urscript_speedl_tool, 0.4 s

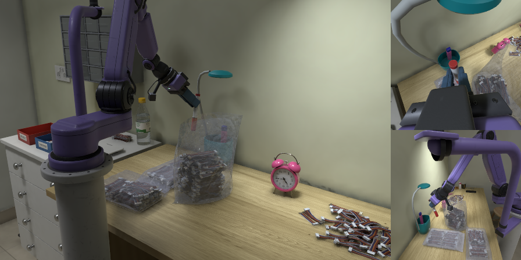R -4 297 1273, 66 71 22, 47 -17 -87, 15. Camera 564, 0 30 95, 100 0 0

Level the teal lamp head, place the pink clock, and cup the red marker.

speedl(in_tool([0.074, -0.056, 0.136, 0.22, 0.47, 0.27]), a=5)
rq_move(255)
